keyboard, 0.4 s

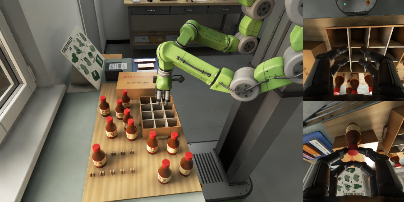R 70 521 896, -46 88 6, -14 0 -99, 20, tips 18 -18 146, 18 17 146, -18 5 141, -18 -5 141. L 54 565 686, -7 100 3, 5 3 -100, 31, tips 19 24 147, 18 -23 146, -18 -24 146, -18 23 147. Base. Camera 1454, 1 64 77, 100 -1 0

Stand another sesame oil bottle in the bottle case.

R> d2 r31 s42 q16 x15 L> a64 r27 s65 i1 e10 j11 z7
